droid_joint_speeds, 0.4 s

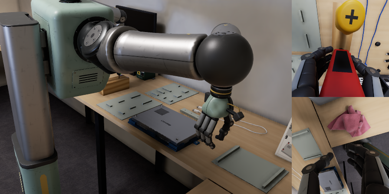R joints 139 78 -137 134 -84 7 -37, 356 -377 1033, 0 -1 -100, -100 0 0, 36, tips 0 -28 145, 23 26 146, 0 26 147, -23 26 147. L joints 99 64 -126 61 -67 17 9, 507 626 919, 1 0 -100, -17 99 0, 41, tips 0 31 145, 23 -27 147, 0 -27 147, -23 -28 147. Torso joints 799. Base. Camera -230 -948 1532, 46 78 -42, 87 -50 2

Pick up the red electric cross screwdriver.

[0.00, 0.00, 0.00, 0.00, 0.00, 0.00, 0.00, 0.72, 0.000, 0.000, 0.000, 0.000, 0.000, 0.000, 0.000, 0.000, 0.000, 0.000, 0.000, 0.000, 0.00, 0.00, 0.00, 0.00, 0.00, 0.00, 0.00, 0.80, 0.000, -0.034, -0.012, 0.000, 0.024, -0.007, 0.000, 0.018, -0.006, 0.000, 0.022, -0.005, 0.000, 0.000, 0.000, 0.000]
